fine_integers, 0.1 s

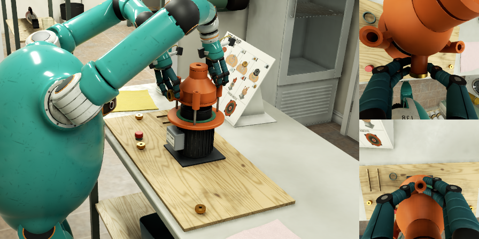R 536 -41 261, 26 -1 -96, 2 -100 1, 11, tips 0 -14 145, 12 15 147, -12 13 146. L 377 -45 240, 28 -29 -91, 2 -95 31, 26, tips 0 21 145, 12 -21 146, -12 -23 146. Base. Camera -228 -1359 813, 39 82 -42, 91 -42 4
53643,-4100,26143,31034,298,4175,1134,0,-1411,14464,1152,1536,14656,-1152,1330,14568,37679,-4478,23960,28060,916,4033,2585,0,2108,14467,1152,-2114,14604,-1151,-2261,14633,0,0,0

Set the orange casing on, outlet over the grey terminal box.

53736,-4154,25644,31027,268,4307,18,0,1645,12675,1151,-1117,13304,-1151,-854,13552,37401,-4539,23260,28036,908,4001,1118,0,-899,12963,1152,361,13529,-1152,480,13487,1,1,0
